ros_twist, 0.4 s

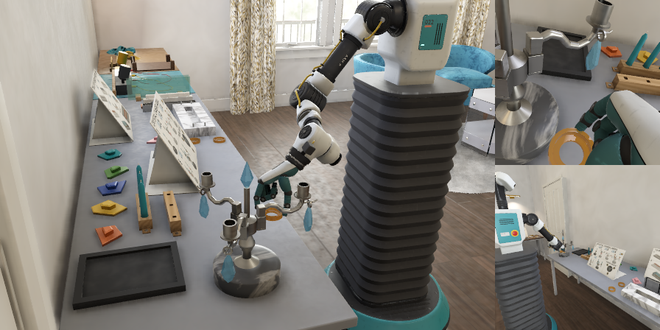R 378 -606 121, 37 -11 -92, -27 -96 1, 34, tips 16 13 125, 15 79 125, 6 45 63, -10 43 56, -22 42 51. Base. Camera 1359 -874 697, -90 18 -40, 20 98 0

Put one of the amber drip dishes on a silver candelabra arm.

twist: {linear: {x: 0.016, y: -0.004, z: 0.036}, angular: {x: -0.04, y: 0.02, z: -0.04}}
gripper: {position: 0.019}
thumb: {thumb_x: 0.000, thumb_y: 0.000, thumb_z: 0.000}
index: {index_x: 0.000, index_y: 0.000, index_z: 0.000}
middle: {middle_x: 0.000, middle_y: 0.000, middle_z: 0.000}
ring: {ring_x: 0.000, ring_y: 0.000, ring_z: 0.000}
little: {little_x: 0.000, little_y: 0.000, little_z: 0.000}
cmd_vel: {linear: {x: 0.000, y: 0.000}, angular: {z: -0.002}}
